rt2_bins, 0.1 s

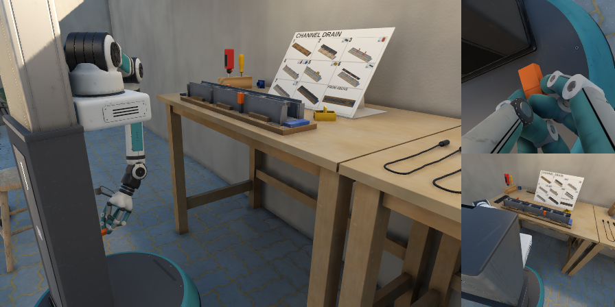R 83 192 416, -65 -13 -75, 74 15 -66, 18, tips 0 29 98, 14 -2 148, 6 -9 116, -6 -10 115, -18 -4 150. Base. Camera -262 -899 1100, 64 69 -34, 73 -68 -1

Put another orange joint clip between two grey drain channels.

0 128 128 134 128 128 128 226 128 128 128 128 128 128 128 128 128 128 128 128 128 128 128 128 128 128
